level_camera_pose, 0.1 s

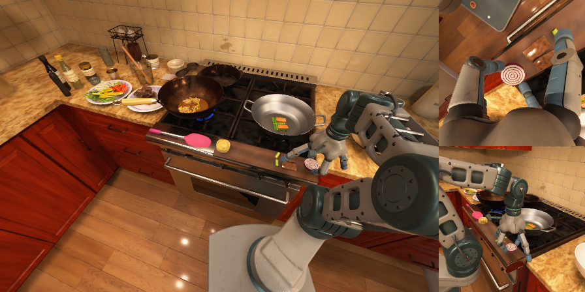R 345 532 351, 0 100 0, 16 0 99, 49, tips 0 -32 157, 106 0 152, 0 36 157, -106 0 152. Base. Camera 1529, 0 78 63, 100 0 0
R586633338500600500516500599049t500500500i500500500m500500500r500500500 B500500500

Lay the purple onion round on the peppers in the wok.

R586627339500600500516500599034t500502499i490500505m500496499r514500507
